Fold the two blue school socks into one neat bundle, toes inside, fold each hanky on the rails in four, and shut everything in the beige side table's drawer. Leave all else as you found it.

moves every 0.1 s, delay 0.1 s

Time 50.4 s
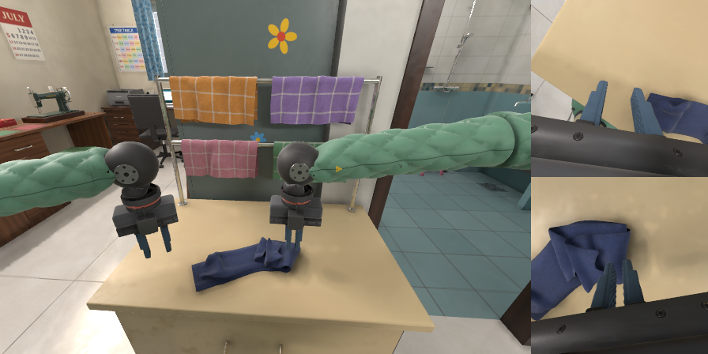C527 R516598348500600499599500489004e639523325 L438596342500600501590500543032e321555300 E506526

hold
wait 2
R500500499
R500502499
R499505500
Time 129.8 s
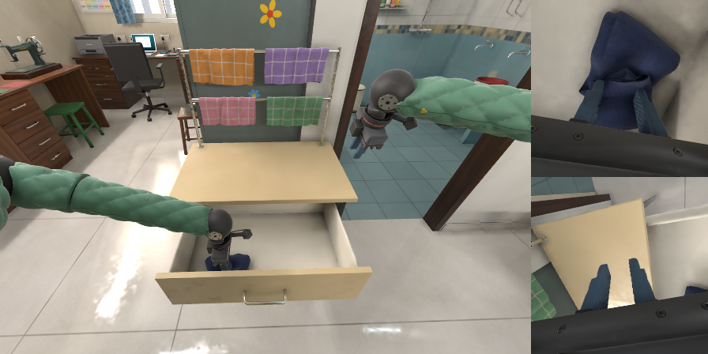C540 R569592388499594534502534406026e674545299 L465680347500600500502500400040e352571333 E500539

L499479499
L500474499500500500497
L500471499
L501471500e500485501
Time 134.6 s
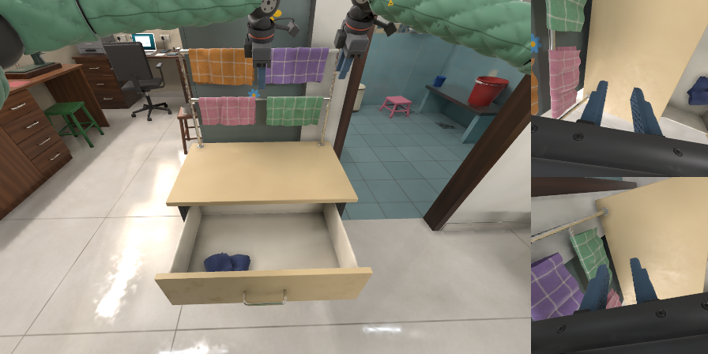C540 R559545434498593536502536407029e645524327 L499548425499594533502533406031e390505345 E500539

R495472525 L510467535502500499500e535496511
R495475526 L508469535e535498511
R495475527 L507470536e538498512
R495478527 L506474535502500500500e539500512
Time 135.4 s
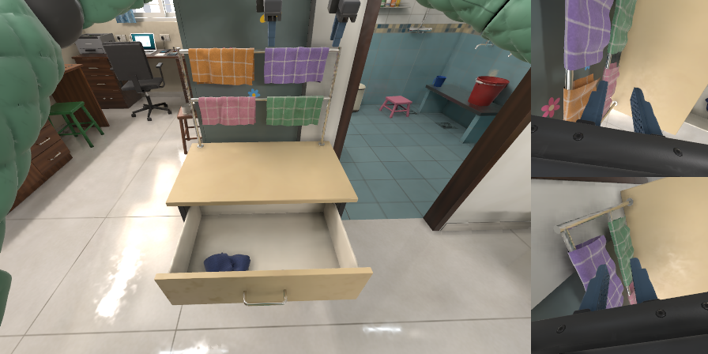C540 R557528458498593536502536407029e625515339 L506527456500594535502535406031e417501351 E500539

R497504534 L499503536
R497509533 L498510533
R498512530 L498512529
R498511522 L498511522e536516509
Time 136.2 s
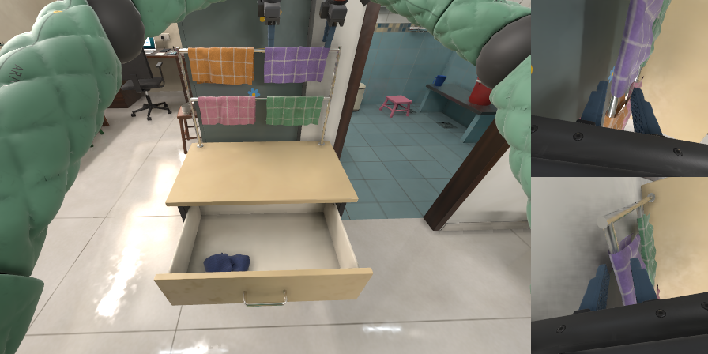C540 R557534478499594535502535406029e609517347 L506532477500593536501536407031e432507355 E500539

hold
R498501500 L498502500
R498504501 L499504501
R498506502 L499506501
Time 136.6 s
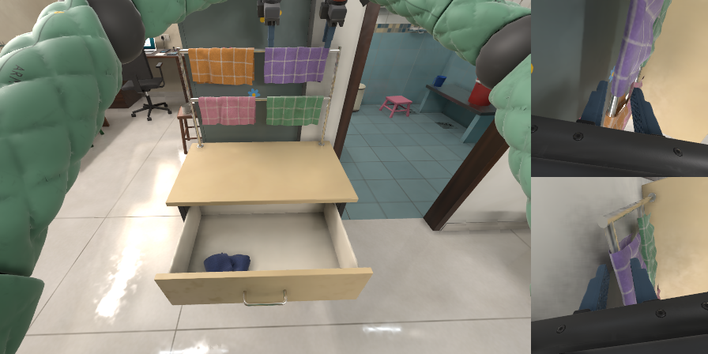C540 R556534478499593535502535407029e609518348 L506533477500593536502536407031e433508355 E500539

R499506501 L499506501
R499505500 L498505500
R499504500 L498504500
L498502499
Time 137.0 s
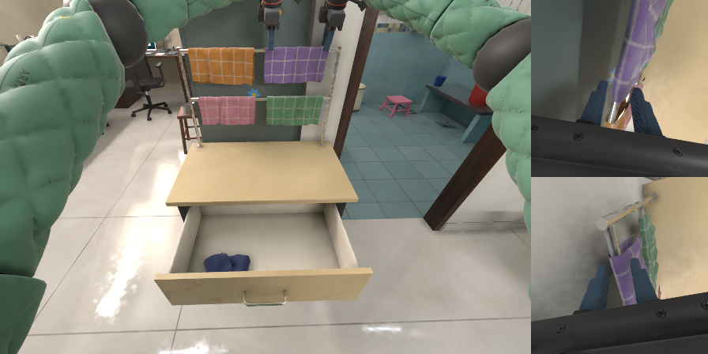C540 R556537479499594535502535407029e609519348 L506536478499593536502536407031e433509356 E500539

hold
hold
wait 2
R498501499 L499501499500500500497
R498503500 L499504500500500500496
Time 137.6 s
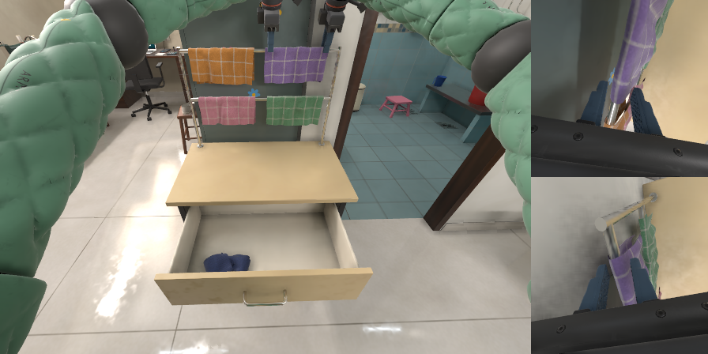C540 R556538480499593535502535407029e609520348 L506537478499593536502536407031e433510356 E500539

R497504501 L499506501
R497503501501500500497 L498506501500500500496
R497503501 L498506501
R499502500 L499504500
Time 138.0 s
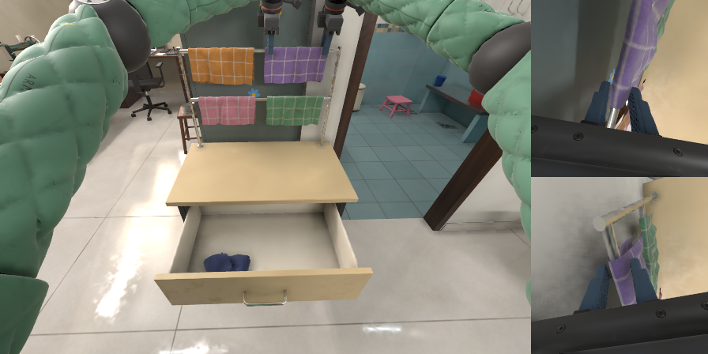C540 R556540480499593536502536407026e609521348 L505540480499593536502536407026e433512357 E500539

L499502499
R499499499
hold
hold
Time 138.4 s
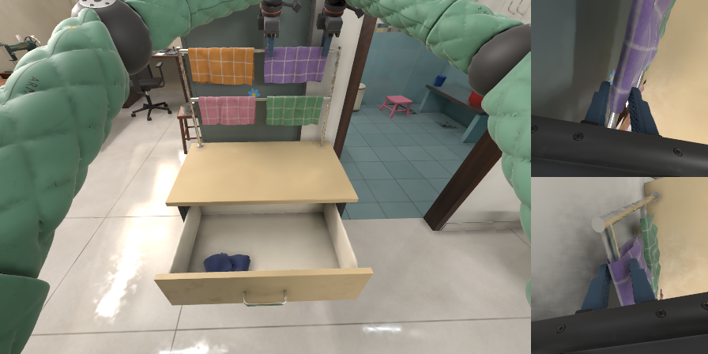C540 R556541481499593536502536407026e608521349 L506541480499593536501536407026e433512357 E500539

hold
hold
R499498498500501500497 L499498498500500500497
R499498498500501500496 L499498498500500500496
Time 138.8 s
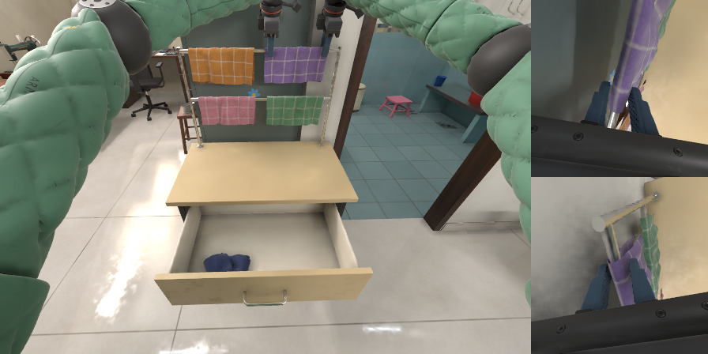C540 R556541481499593536502536407026e608521349 L505541480499593536501536407026e433512357 E500539

R498498498500500500500
R498498498500500500497 L499498498500500500497
hold
hold
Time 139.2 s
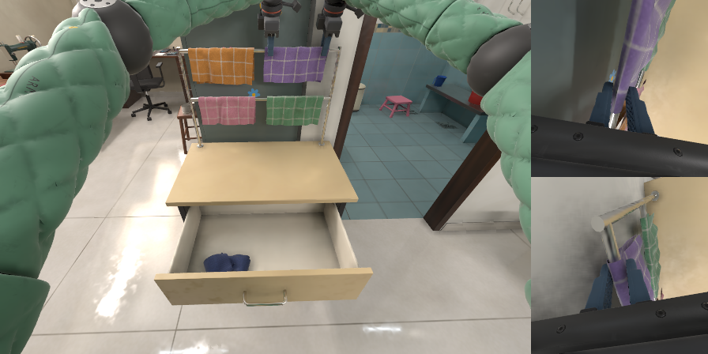C540 R556541481499593536501536407019e608521349 L506541480499593536501536407019e434512357 E500539

R499498498500500500497 L498499498501500500497
hold
R499498497500500500497 L498499498500500500497
R499498498 L499499498
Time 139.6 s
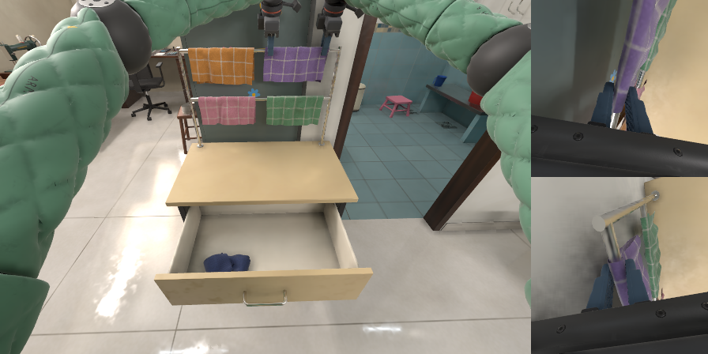C540 R556541481499593536501536407016e608521348 L506541480499593537501537407016e433512357 E500539

R499498498
R499498498500500500500
hold
hold
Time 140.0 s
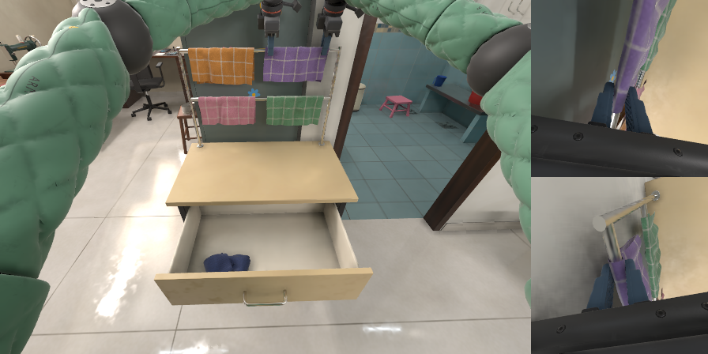C540 R556541481499593536502536407016e608521349 L506541480499593536502536407016e434512357 E500539

hold
L498499498500500499500
hold
hold
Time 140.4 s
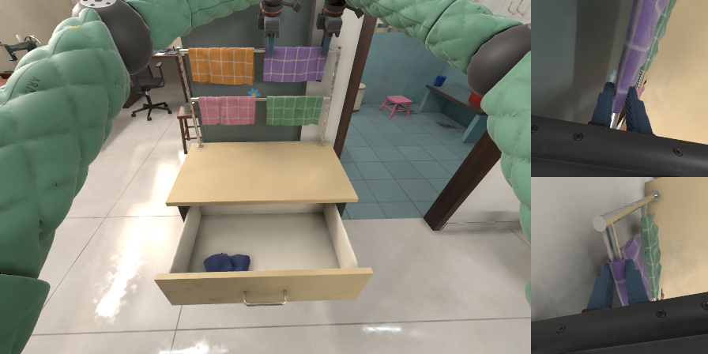C540 R556541481499593536502536407016e608521349 L506541480500593536502536407016e433512357 E500539

hold
R499498499
hold
hold
R499497498 L499497497
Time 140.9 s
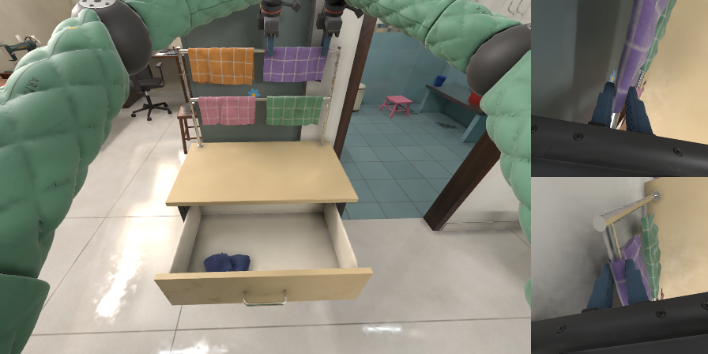C540 R556541481499593536502536407016e608521349 L506541480500593536502536407016e433512357 E500539

R499496498 L499496497
R499495497 L499495497
R499493497 L499494496
R499493496 L499493496
R498492496 L498493496
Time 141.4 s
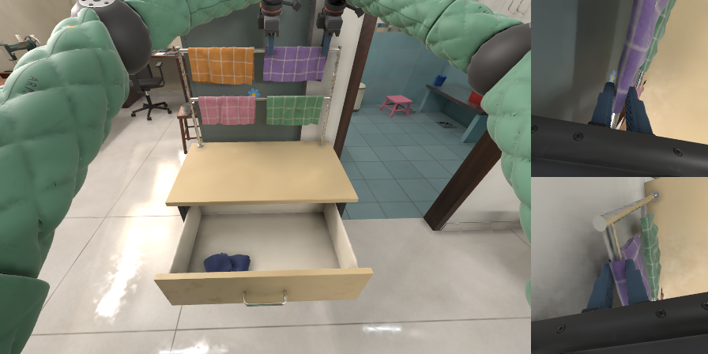C540 R556540481499593536502536407016e609521348 L506540480500593536502536407016e433512356 E500539

R498492497 L498493496
R498493497 L498493496
L499494496
R499495498
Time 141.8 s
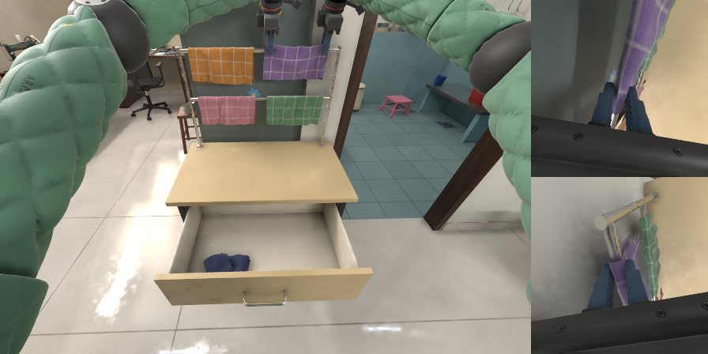C540 R556539480499593536501536407016e608520348 L505539479500593536502536407016e432511356 E500539

R499495498 L499495497
R499495497
R499495498 L499495497
R498496498 L499496497
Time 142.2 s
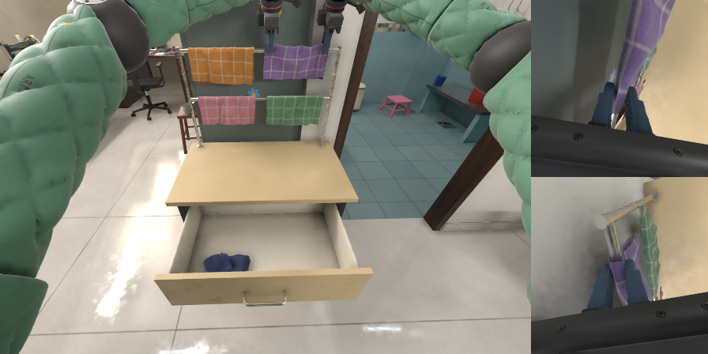C540 R556538480499593536501536407016e609520348 L506538479500593536502536407016e433511356 E500539

R498497498
R498499499500500500497 L498499498500500500497
R499499499
L499498498
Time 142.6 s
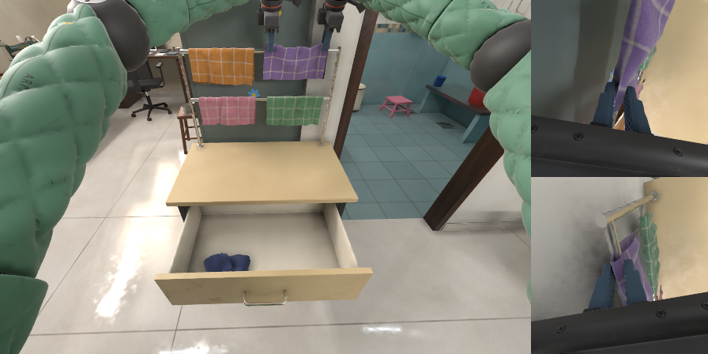C540 R556537480499593536501536407013e608519348 L506537479500593536502536407012e433511356 E500539

R499498499500500500497 L499498498500500500497
L499498498
R499499499500500500497 L499500498500500500497
R499498498 L499498498
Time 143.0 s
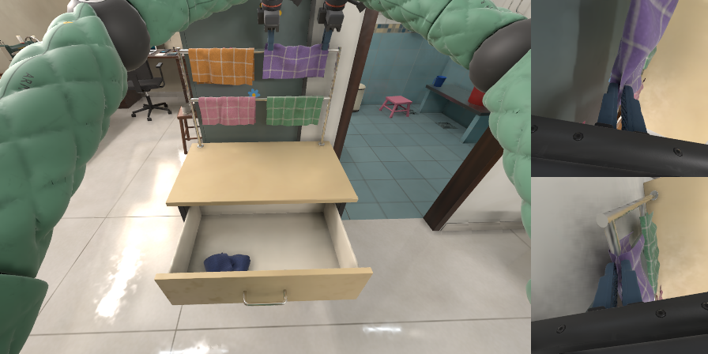C540 R556536480499593536501536407004e608519349 L506536479500593537502537407003e433510357 E500539

R499501497 L499500497
R499499497 L499499498
R499498497 L498497497
R499497497 L498496497
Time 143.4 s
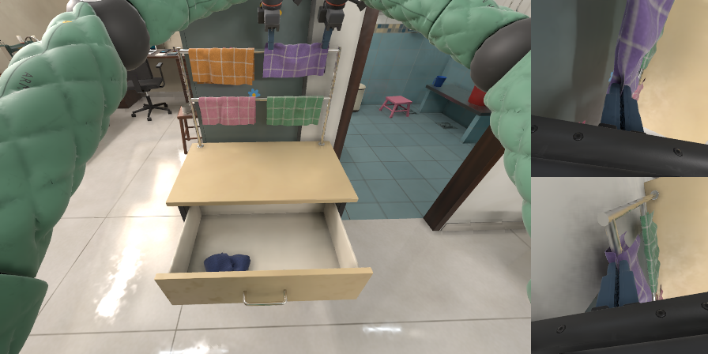C540 R556536480499593536501536407002e608519348 L506536479500593536502536407002e433510356 E500539

R499495497 L498494496
R499493496 L499493496
R499492495 L499492495
R499492495 L499493495
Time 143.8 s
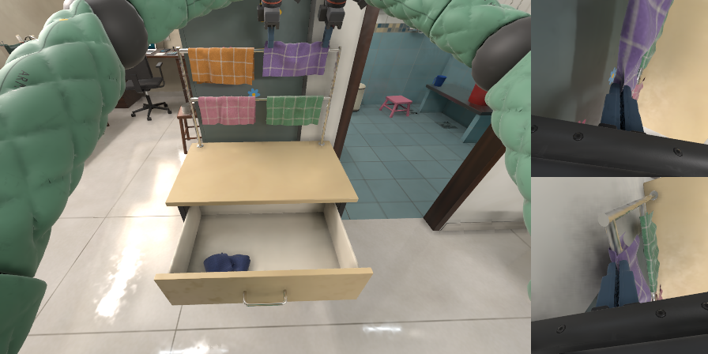C540 R556535479499593536501536407002e609518347 L506534478500593536502536407002e432509356 E500539

L498495497
R498496498
hold
L499499498
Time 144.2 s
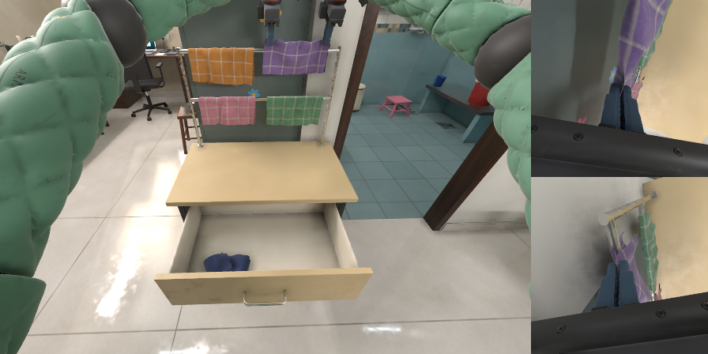C540 R556533479499593536501536407002e609518348 L506533477500593536502536407002e432509356 E500539

hold
hold
R499498498
hold
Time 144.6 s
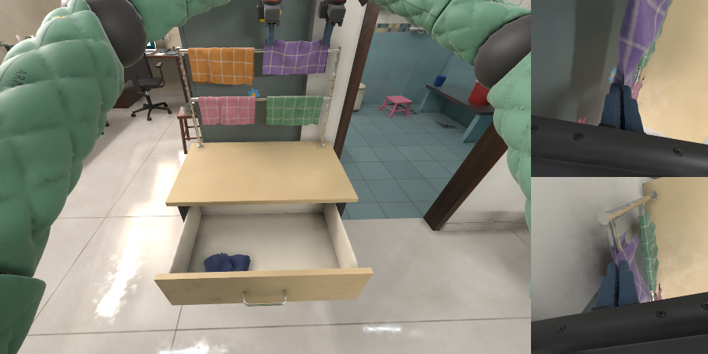C540 R556533478499593536501536407002e609518347 L506533477500593536502536407002e432509356 E500539

hold
hold
hold
hold
R499493498501500499497 L499493498500500500497
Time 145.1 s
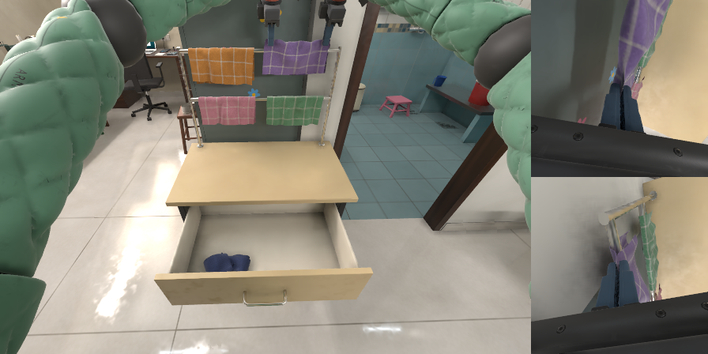C540 R556533478499593536501536407002e609518347 L506533477500593536502536407002e432509356 E500539

R499486498 L498487498501500500500
R499479496502500500500 L499479496502500500500
R499474494502500500504 L498474494502500500504
R499471491502500500500 L499470491502500500500e518492498
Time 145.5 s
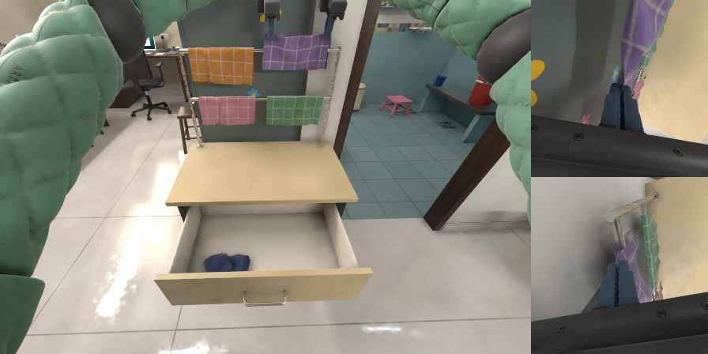C540 R556526478499592538501538408002e608514346 L506526477499593538502538407002e433506354 E500539

R498470489502500500500 L498470489503500501500
R498472485503500500500 L498473485503500501500
R498475480503500500500 L497476481503500500500
R497479473 L496480474
